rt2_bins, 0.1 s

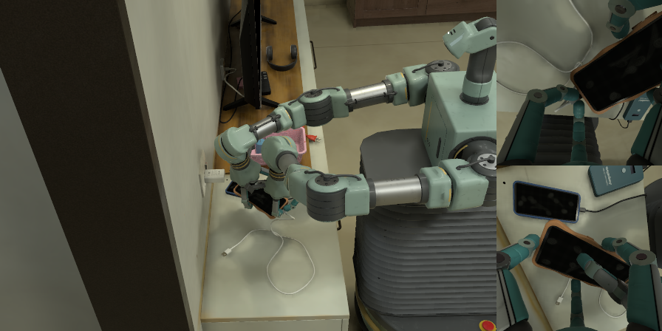R 594 -85 118, -22 -24 -95, -71 70 -1, 97, tips 0 -70 143, 45 21 147, -47 19 147. L 515 -7 107, 0 -7 -100, 65 -76 5, 74, tips 0 112 126, 9 -4 137, -11 -7 137. Base. Camera 507 1217 1280, 6 -77 -63, -100 -2 -7

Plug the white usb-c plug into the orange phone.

0 128 128 128 128 128 128 108 128 129 130 128 128 128 128 128 128 128 128 128 128 128 128 149 128 128 128 128 128 128 128 128 128 128 128 128
